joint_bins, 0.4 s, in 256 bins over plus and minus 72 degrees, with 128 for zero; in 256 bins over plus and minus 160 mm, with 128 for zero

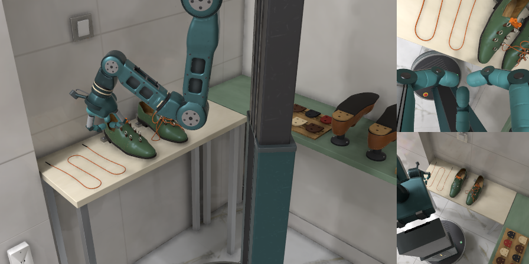R joints 10 0 130 7 -102 129, 380 -100 225, -3 -42 -91, -78 -55 28, 13, tips 0 -15 136, 13 8 136, -13 7 136. Torso joints 820. Base. Camera 148 1215 934, -4 -87 -49, -100 5 -1

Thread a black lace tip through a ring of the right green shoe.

143 128 127 132 135 132 23 128 128 128 128 128 128 128 128 128 128 128 128 128
